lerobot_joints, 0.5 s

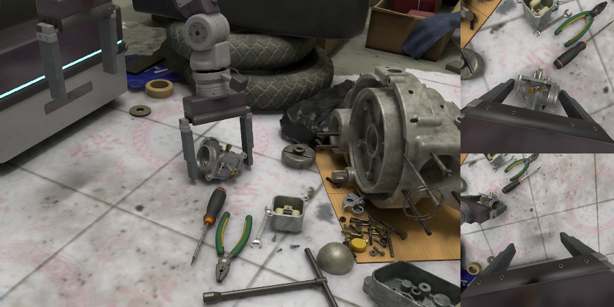R joints -8 39 114 0 27 8, 408 -139 239, 0 0 -100, 0 -100 0, 110. L joints -13 93 52 16 21 145, 562 42 22, 22 -16 -96, -56 -83 0, 110. Torso joints 41. Camera 986 -717 598, -40 75 -53, 87 49 3
{"right_j1.pos": -8.0, "right_j2.pos": 39.1, "right_j3.pos": 113.7, "right_j4.pos": 0.0, "right_j5.pos": 27.2, "right_j6.pos": 8.0, "right_grip.pos": 100, "left_j1.pos": -13.3, "left_j2.pos": 93.0, "left_j3.pos": 51.9, "left_j4.pos": 16.2, "left_j5.pos": 21.0, "left_j6.pos": 144.6, "left_grip.pos": 100, "t1.pos": 41.3}

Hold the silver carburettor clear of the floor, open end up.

{"right_j1.pos": -8.0, "right_j2.pos": 39.1, "right_j3.pos": 113.6, "right_j4.pos": 0.0, "right_j5.pos": 27.2, "right_j6.pos": 8.0, "right_grip.pos": 100, "left_j1.pos": -13.3, "left_j2.pos": 93.2, "left_j3.pos": 51.5, "left_j4.pos": 16.4, "left_j5.pos": 21.2, "left_j6.pos": 144.0, "left_grip.pos": 64, "t1.pos": 41.3}
